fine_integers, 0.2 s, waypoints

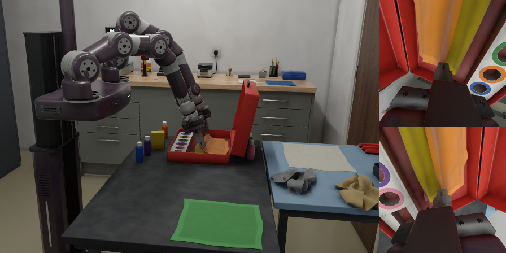R 455 157 62, 39 -1 -92, 92 -1 39, 3. L 459 354 65, 33 9 -94, -94 3 -33, 4. Base. Camera 569 -1372 586, -11 95 -28, 99 12 1
45457,15678,6220,20121,19840,4056,307,45937,35406,6482,-19810,20088,-2431,353,0,0,0

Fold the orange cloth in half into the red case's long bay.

44176,15465,4936,20146,19864,3929,0,44664,35443,5252,-19841,20036,-2329,616,-14,15,1
